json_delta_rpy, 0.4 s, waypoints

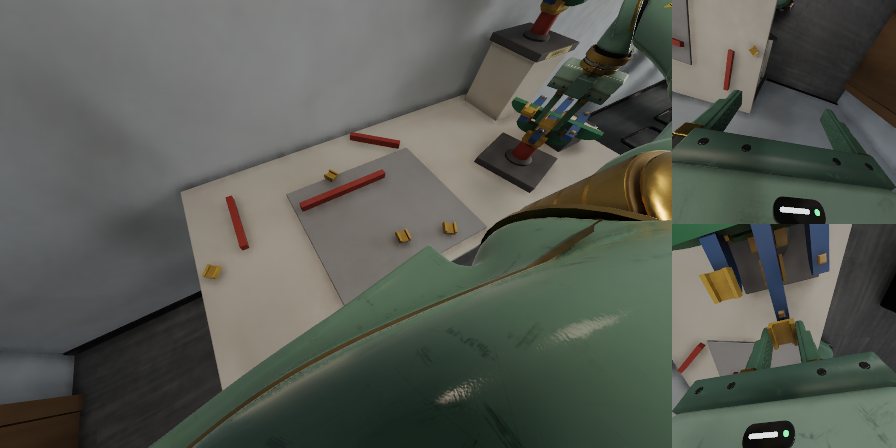R 238 -782 225, -1 0 -100, -99 -17 1, 31. L 471 249 440, 0 0 -100, 0 100 0, 110. Base. Head -34 59. Camera 116 -39 576, 43 -29 -85, -57 -82 0

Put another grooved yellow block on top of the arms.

{"right": {"position": {"x": 1.0, "y": -10.2, "z": -8.2}, "rotation": {"roll": -0.7, "pitch": -0.1, "yaw": -0.5}, "grip": 0.00}, "left": {"position": {"x": 0.0, "y": 0.1, "z": 0.0}}}
